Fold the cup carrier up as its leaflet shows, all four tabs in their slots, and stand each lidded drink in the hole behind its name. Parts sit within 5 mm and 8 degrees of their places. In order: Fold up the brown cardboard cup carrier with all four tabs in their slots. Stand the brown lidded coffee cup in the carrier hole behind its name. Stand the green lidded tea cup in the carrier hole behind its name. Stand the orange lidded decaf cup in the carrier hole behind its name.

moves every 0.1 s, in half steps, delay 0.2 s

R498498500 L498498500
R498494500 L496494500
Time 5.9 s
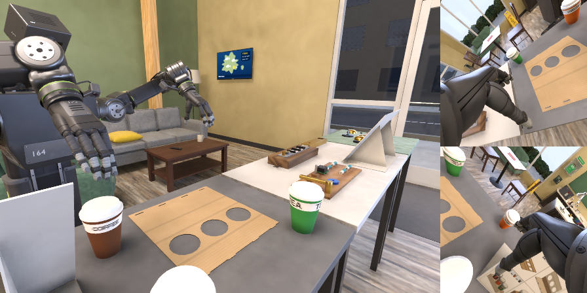C515 R446530346500600500583500444081t513490603i518589604m503590605r489590602l476588586e359496325 L481527451500600500417500556081t513510603i518411604m503410605r489410602l476412586e436490535

R498482500e502484500 L496480500e500480498
R496464500e500466500 L496462500e500464498
R496444500e500450500 L498444500e500446498
R496432500e502442502 L498432502e500438498
R496432500e502440502 L498432502e500436498
R498436500e502440502 L498436500e500436498
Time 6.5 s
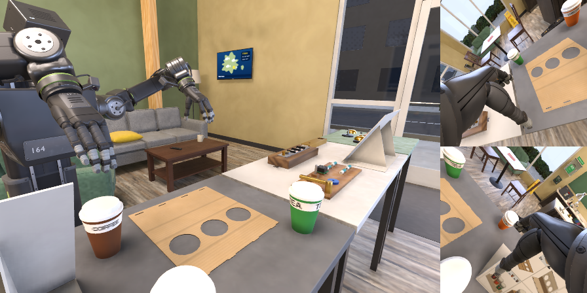C515 R446525346500600500583500444081t513490603i518589604m503590605r489590602l476588586e359492325 L481522451500600500417500556081t513510603i518411604m503410605r489410602l476412586e435486535

R498440500e502442500 L496442500e500438498
R498442500e502442500 L496442500e500440498
R498450500e502446498 L496448500e502444500
R496464500e500458498 L496464500e504456500
hold
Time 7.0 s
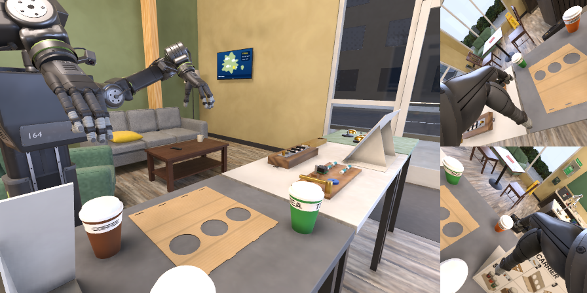C515 R446513346500600500583500444081t513490603i518589604m503590605r489590602l476588586e359480325 L481510451500600500417500556081t513510603i518411604m503410605r489410602l476412586e435474535

L498492500
hold
hold
hold
hold
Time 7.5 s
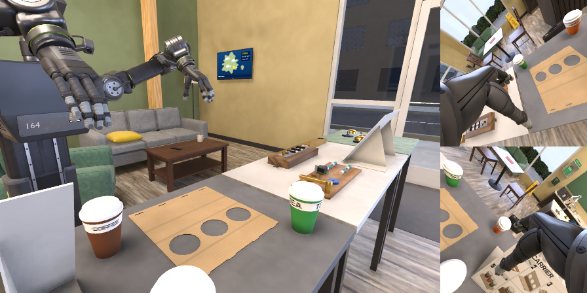C515 R446509346500600500583500444081t513490603i518589604m503590605r489590602l476588586e359475325 L481506451500600500417500556081t513510603i518411604m503410605r489410602l476412586e436468535

L496498502 B500502499
B501507497
B501515494
B502522491
R503498508 B502530488
B503537485
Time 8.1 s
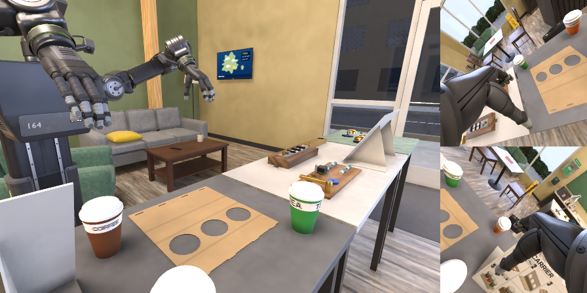C515 R446509347500600500582500443081t513490603i518589604m503590605r489590602l476588586e359475327 L482505451500600500418500557081t513510603i518411604m503410605r489410602l476412586e438469537

B504543483
R500498504 B505548480
B505554478
B506558476
B506562475
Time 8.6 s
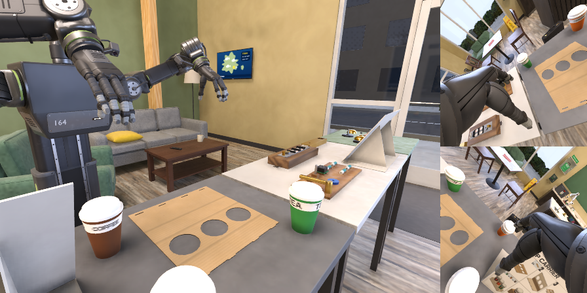C515 R454508357500600500579500439081t513490603i518589604m503590605r489590602l476588586e365475342 L495506459500600500421500561081t513510603i518411604m503410605r489410602l476412586e456469546

B507565474
B507567473
B507568472
B506568472
B507567473
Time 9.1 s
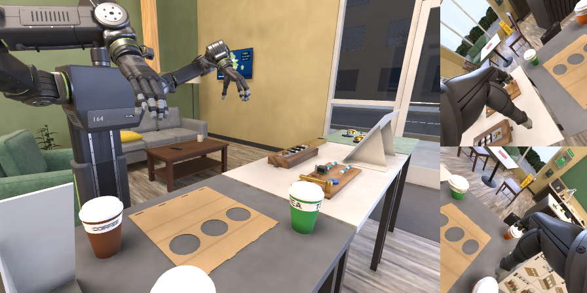C515 R466508372500600500573500432081t513490603i518589604m503590605r489590602l476588586e377475365 L517506470500600500427500568081t513510603i518411604m503410605r489410602l476412586e486469560

B507566473
B506564474
B506560475
B506556477
B505551479
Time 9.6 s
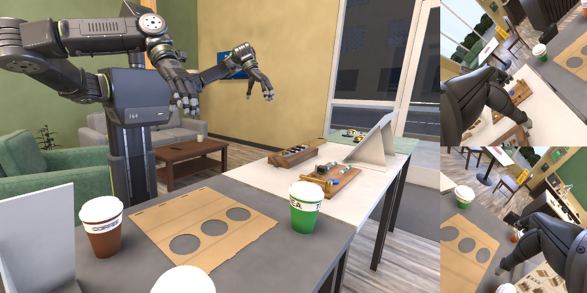C515 R481509387500600500566500425081t513490603i518589604m503590605r489590602l476588586e391475388 L542506479500600500434500575081t513510603i518411604m503410605r489410602l476412586e519469572

B504546481
B503540484
B503534487
B502526490
B502519492
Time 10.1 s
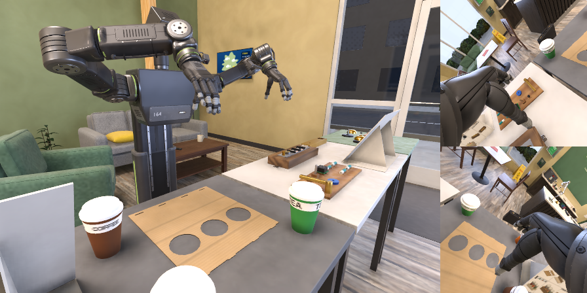C515 R493509397500600500561500420081t513490603i518589604m503590605r489590602l476588586e403475405 L560506485500600500439500580081t513510603i518411604m503410605r489410602l476412586e544468579

B501511495
hold
hold
hold
hold
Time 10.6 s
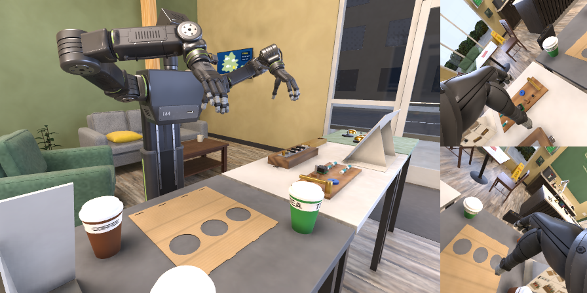C515 R498509400500600500559500419081t513490603i518589604m503590605r489590602l476588586e408475410 L567506486500600500441500581081t513510603i518411604m503410605r489410602l476412586e553468581

hold
hold
hold
hold
hold
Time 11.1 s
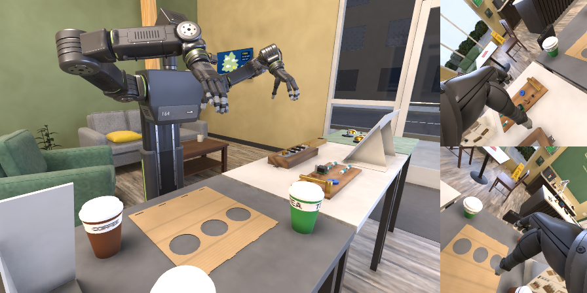C515 R498509400500600500559500419081t513490603i518589604m503590605r489590602l476588586e408475410 L566506486500600500441500581081t513510603i518411604m503410605r489410602l476412586e553469581

Rt500498500i500502499m500501500
Rt500493497i500509496m500505498r500503499l500501499
Rt499486493i500516491m500511494r500509495l499505497
Rt500483488i500521486m500517488r500514491l499511491
Rt499486489i500513490m500513490r500515490l498514488
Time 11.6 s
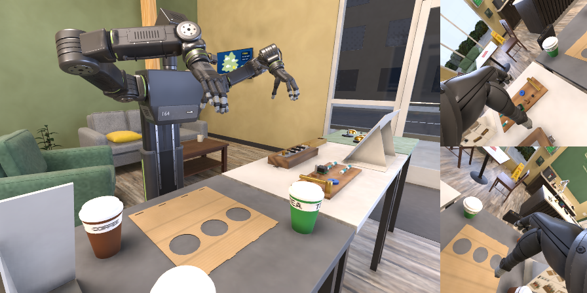C515 R497509400500600500559500419081t512485602i518593603m503593604r489592602l476588586e408475410 L566506486500600500441500581081t513510603i518411604m503410605r489410602l476412586e553469581

Ri500509492m500509492r500510493l498513487
Ri500505494m500505495r500507494
Rt501499498r500504496l499505494
Ri500503496m500502499r500503497
Ri500500499l500503497
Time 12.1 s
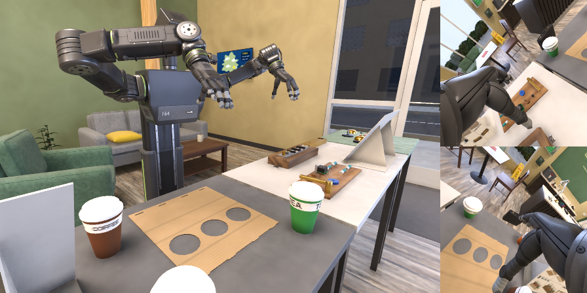C515 R497509400500600500559500419081t511469590i517610592m503609591r489609590l475603573e408475410 L566506486500600500441500581081t513510603i518411604m503410605r489410602l476412586e553469581

Ri500499500 Lm500502500
Li498500500m500517498r500511501l500503502
Li496500500m500540486r500539494l501520506
Li496500500m501547466r501552474l505547495
Li497500500m502534462r502541458l506551471
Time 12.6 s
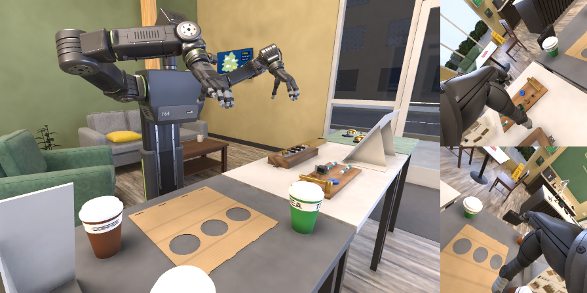C515 R497509400500600500559500419081t513469589i518610590m503611591r489611588l474605570e408475410 L566506486500600500441500581081t513510603i517411604m503421604r489417603l476414587e553469581

Lm502514472r502519461l504532461
Lm501503488r501503478l501509470
Lm500500496r501500492l500500489
Lr500500498
R500500504502500498500 Lr500500499l501500498
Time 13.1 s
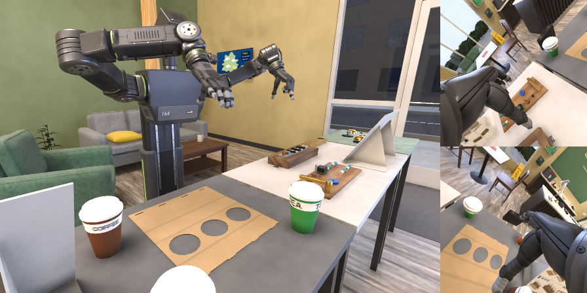C515 R497509400500600500559500419081t512469589i518610590m503611591r489611588l474605570e408475410 L566506486500600500441500581061t513511603i513411604m505464563r492466557l482468553e553469581

R503506510510502495500 Ll500499498
R513512521523506490500e504506498
R522522534541512481500e504508498
R535526550560520472500e504512496
R546526563581530463500e506520494
R557516574601542459500e506522494
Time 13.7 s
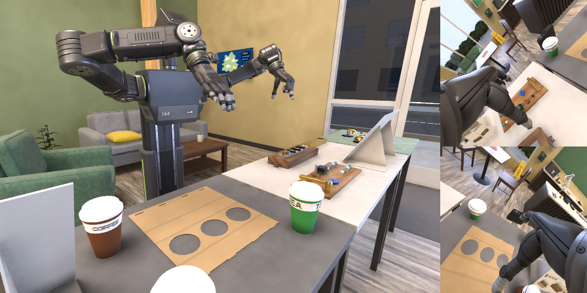C515 R499510403504599510557506418081t513469589i518610590m503611591r489611588l474605570e409475410 L566506486500600500441500581061t513511603i513411604m505463563r492466556l482467551e553469581

R567500577623556454500e504524494
R577480569643570454500e509532493
R583456548661586457500e507536492
R587438514679598460500e505538492
R585426466695610467500e505542492
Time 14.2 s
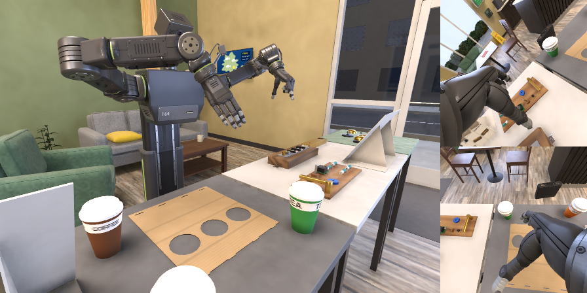C515 R512512418538567563540550423081t513469589i518610590m503611591r489611588l474605570e410479409 L566506486500600500441500581061t513511603i513411604m505463563r492466556l482467551e553469581

R576428413710620472500e505546492
R560448358722624479500e502548494
R537482312730628482500e504550494
R507528282734628482500e500550496
R476580272734630482500
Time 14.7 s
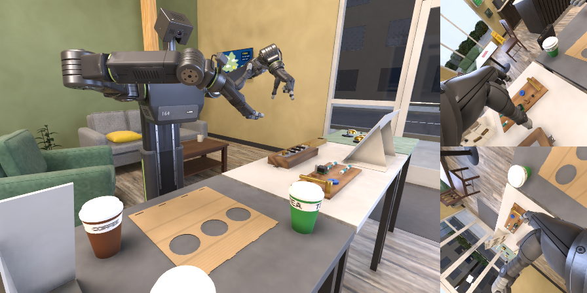C515 R531496411589472536526596509081t513469589i518610590m503611591r489611588l474605570e411487407 L566506486500600500441500581061t513511603i513411604m505463563r492466556l482467551e553469581

R445630282730630480500
R417668308720630479500
R398694347708630478500
R385704392692628479500
R382700436674624482500e500540502
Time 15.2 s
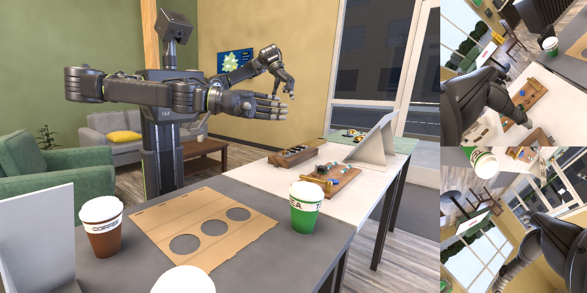C515 R527512366563506423576511564081t513469589i518610590m503611591r489611588l474605570e412496407 L566506486500600500441500581061t513511603i513411604m505463563r492466556l482467551e553469581

R385686474655616485500e504532500
R396662501633608489500e502526502
R410636520613596494500e506522502
R426608529592580496500e504518502
R444580532572564499500
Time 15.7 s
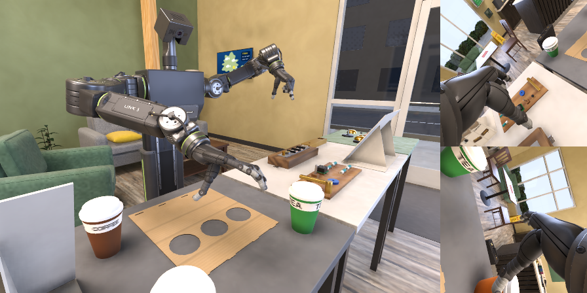C515 R505552352510588453592474471081t513469589i518610590m503611591r489611588l474605570e411503407 L566506486500600500441500581061t513511603i513411604m505463563r492466556l482467551e553469581

R460556527550546499500
R475532518530528502500
hold
hold
hold
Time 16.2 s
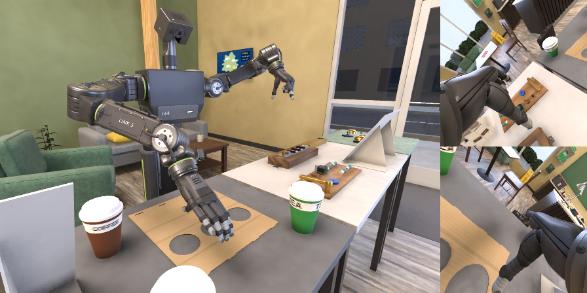C515 R494569358500600498570498428081t513469589i518610590m503611591r489611588l474605570e411506407 L566506486500600500441500581061t513511603i513411604m505463563r492466556l482467551e553469581

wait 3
R498498502
R496496502
hold
hold
R498498502
hold
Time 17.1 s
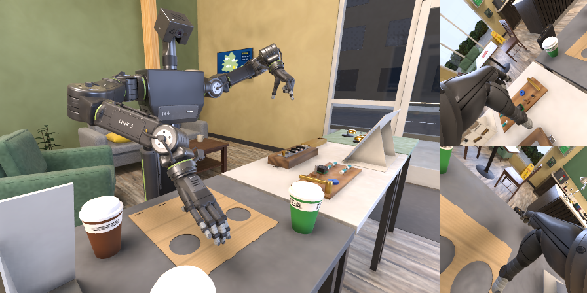C515 R493569359500600500568500427081t513469589i518610590m503611591r489611588l474605570e411506407 L566506486500600500441500581061t513511603i513411604m505463563r492466556l482467551e553469581

hold
L500500502
L506502504498500502500
L517508509496498506500
L531518514491498511500e507542517
L547532519487498519500e508562523
L557548520482500525500e513586521
L559570512480502531500e517610517
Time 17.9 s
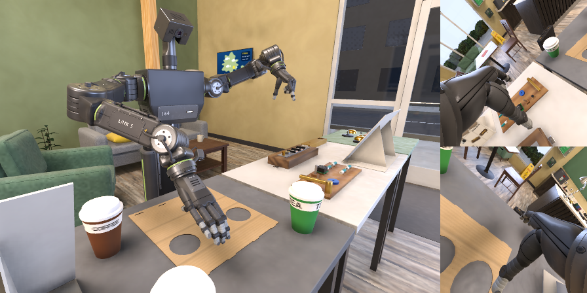C515 R493569359500600500568500427081t513469589i518610590m503611591r489611588l474605570e411506407 L568507487497600498441500581061t513511603i513411604m505463563r492466556l482467551e553472582

L554596498476508534500e522628502
L540620473473516538500e523648480
L514640437471526538500e525658450
L479652396471538536500e526664416
L436656351472550530500e525660373
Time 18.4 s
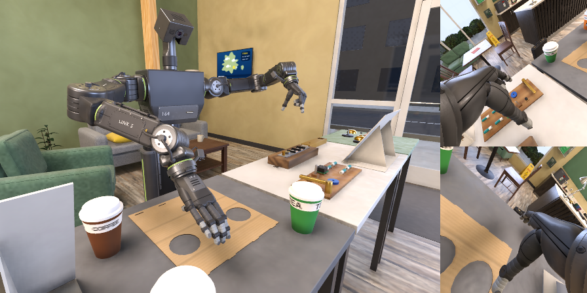C515 R493569359500600500568500427081t513469589i518610590m503611591r489611588l474605570e411506407 L579521487476596484443499582061t513511603i513411604m505463563r492466556l482467551e556494585

L392646314472560522500e521638337
L348628287475570510500e513610304
L311604277478578497500e501576284
L286580281479584483500e488538269
L275560300480586469500e474502268
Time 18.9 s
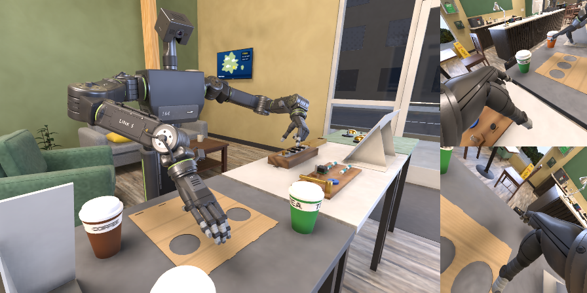C515 R493569359499600500568500427081t513469589i518610590m503611591r489611588l474605570e411506407 L568550460450585480473506596061t513511603i513411604m505463563r492466556l482467551e561523562

L281544327481584455500e461470279
L299534356482580447500e450446296
L330524382482574439500e440430319
L364518407482568439500e434422345
L397510427482558439500e435422371
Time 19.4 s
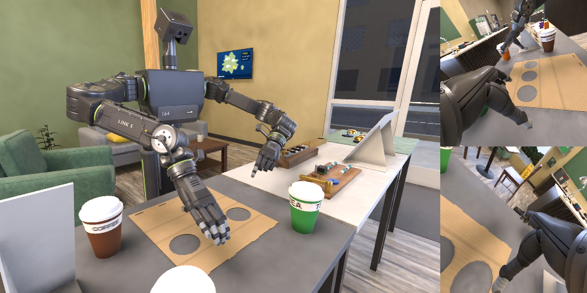C515 R493569358500600500568500427081t513469589i518610590m503611591r489611588l474605570e411506407 L527564421460592497531517594061t513511603i513411604m505463563r492466556l482467551e557525518

L428506443484548445500e439426398
L453500459487538453500e447440422
L472498472490526465500e461456451
R500498504 L485496485493516480500e474478468
L492498493497508490500e485490485
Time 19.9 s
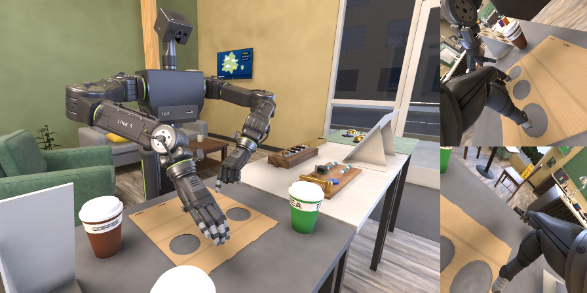C515 R493569358500600500568500427081t513469589i518610590m503611591r489611588l474605570e411506407 L508567405497600496569505572061t513511603i513411604m505463563r492466556l482467551e546510493

hold
hold
L500498504
hold
hold
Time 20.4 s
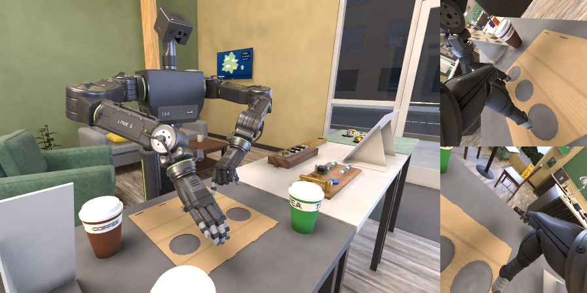C515 R493569358500600500568500427081t513469589i518610590m503611591r489611588l474605570e411506407 L507567403506600494574500567061t513511603i513411604m505463563r492466556l482467551e543507489

hold
hold
L500498506
L500496506
hold
hold
L500498504
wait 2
R500516502t500504505i500495504m500495504r500495504l501497504 L500518498t500495501i500504501
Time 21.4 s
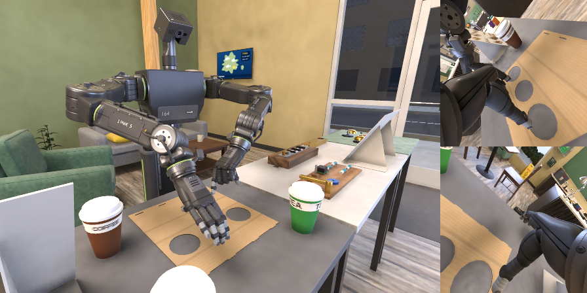C515 R493569358500600500568500427081t513469589i518610590m503611591r489611588l474605570e411506407 L507567403506600494574500567061t513511603i513411604m505463563r492466556l482467551e543507490

R500536502t500504504i500498502m500498501r500494505l501496505 L503540492t500493501i500507501
R500556502t500501501m500498501r500498501l500499501 L503560486t500492500i500508499
R500566502500500498500t500505504i500495504m500495504r500496503l501497504 L503570482t500493496i500509494
R502568502t500509507i500489508m500489509r500491507l501493507e526534508 L503576480t500490491i500511488
R500562502t500509507i500487509m500489509r500489508l501491508 L501576482t500489487i500511488
R500542502t500507505i500494504m500495504r500495503l501496504 L501574484t500489490i500510493
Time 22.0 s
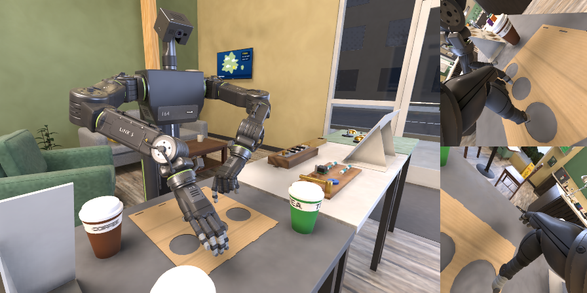C515 R493576358500600500568500427081t513472592i517607593m503607594r489606591l475602573e412510408 L507574401506600494574500567046t513501604i513422603m505463563r492466556l482467551e540512488

R500522502t500505503i500495503m500495503r500496502l501496503 L503566484498498498500t500495497i500499500
Ri500495502m500496501 L503546490t500495499i501506498m500500499r500500499l501500499
Rt500495496i500498501m500497501r500499501l500498501 Lt500497499i500503499r500501500
Rt500498499r500499501l500499501 Lt500499498i500501498r500501500
Rt500502500 Lt500498499i500501500r500500501
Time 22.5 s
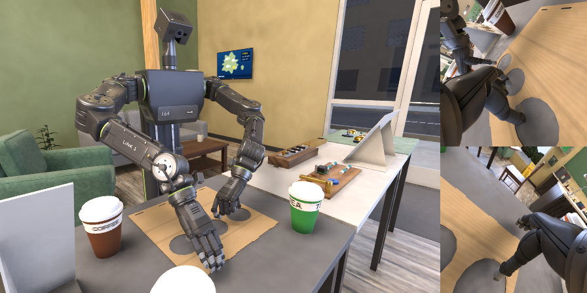C515 R493585358501600500568500427081t512484601i517594601m503595603r489596599l477593582e415514409 L508588397506600494574500567028t513488592i513433593m505463563r492466555l482467550e531522484

Rt502504502 Lt500493498i501508498m500500499r500499499l500500499
Rt501503501 Lt501487497i502514496m500500497r500500497l500500498
Rt500501501 Lt500501500i500499501m500500501r499500500l500500501
Lt500505501r500500501
Rt499500500 Li499492502m500500502
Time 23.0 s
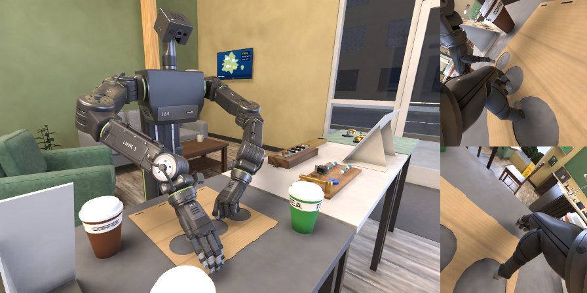C515 R493585358501600500568500427081t514484600i517594602m503594603r489595599l477592583e415514409 L508590397506600494574500567014t513480590i515443590m505463561r492466554l482467549e530523484

R502496506
hold
hold
R500498504
hold
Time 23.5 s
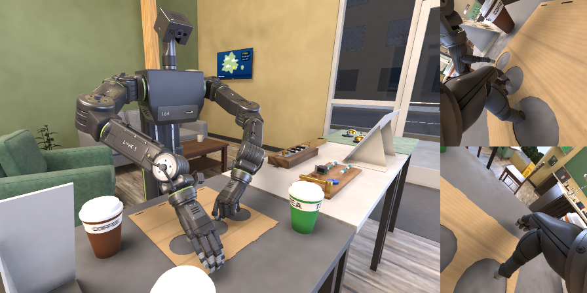C515 R493585358501600500568500427081t513485601i517594602m503594603r489595599l477592583e415514409 L508590397506600494574500567022t513485590i514437591m505463562r492466555l482467550e530523484

hold
L500500504
L500504504
L500510504
L500512504
L498514504
L498514504
L498514504
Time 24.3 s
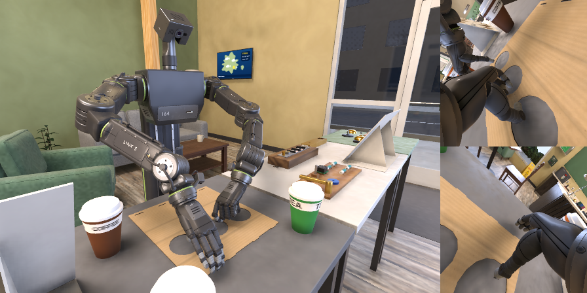C515 R493585358501600500568500427081t513485601i517594602m503594603r489595599l477592583e415514409 L508591397506600494574500567022t513485590i514437591m505463562r492466555l482467550e530523484

L500514504
L502516504
L500498504
Lt500500501i499499502
hold
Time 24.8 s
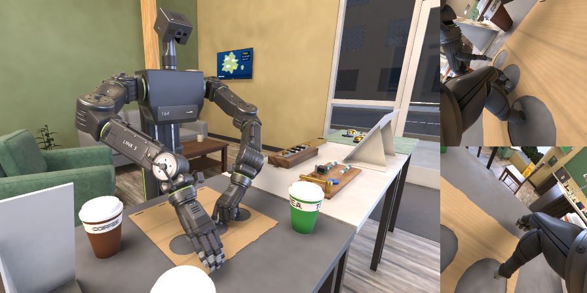C515 R493585358501600500568500427081t513485601i517594602m503594603r490595599l477592583e415514409 L507593397506600493574500567022t513485590i514437590m505463562r492466555l482467550e528525484

hold
Li499498502
hold
L502500504
L502504506i499498502
L504506506500502500500t501494500i501505501
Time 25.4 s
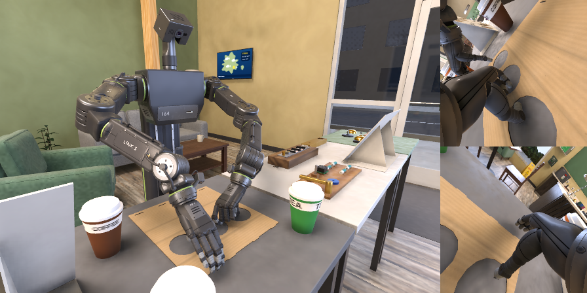C515 R493585358501600500568500427081t513485601i517594602m503594603r489595599l477592583e415514409 L507592397506600493574500567022t513485591i514438591m505463562r492466555l482467550e528525484

Li501505500
hold
L502506506i500505500
Li500504501
Lt500499500i500504501
Lt500497500i500504501
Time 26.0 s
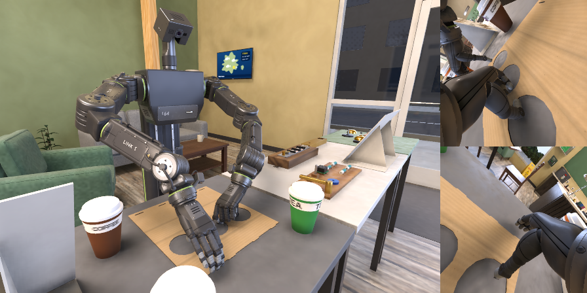C515 R493585358501600500568500427081t513485601i517594602m503594603r489595599l477592583e415514409 L508593397506600493574500567013t514479591i514443591m505463562r492466555l482467550e528525484

Lt501496500i501504501
Lt501496500i500500501
Lt500500499i500501500
Lt500497499i500503499m500500499r500500499l500500499
Li500504499m500500497r500500497l500500498
hold
Lm500500497l500500498
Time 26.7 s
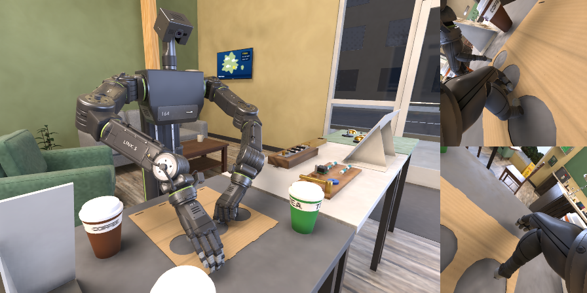C515 R493585358501600500568500427081t513485601i517594602m503594603r489595599l477592583e415514409 L508593397506600493574500567010t514477590i515446590m505463562r492466555l482467550e528525484

Lm500500497r500500498l500500498
hold
hold
R500504502 L502498504m500500499r500499499l500499498
R500508502 L502490504
